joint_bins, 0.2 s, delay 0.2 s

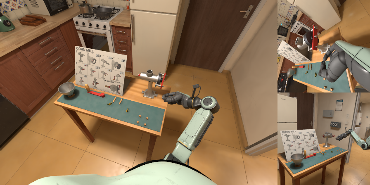R joints 8 22 97 62 -104 47, 584 171 136, -44 87 -22, 78 25 -57, 5, tips 22 38 129, 24 70 131, 8 54 76, -14 51 67. Torso joints 585. Base. Head 31 49. Camera 97 41 739, 56 34 -75, 52 -85 0

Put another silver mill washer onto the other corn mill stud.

129 136 112 134 134 150 0 128 128 128 128 128 128 128 128 128 128 128 128 128 128 128 128 128 128
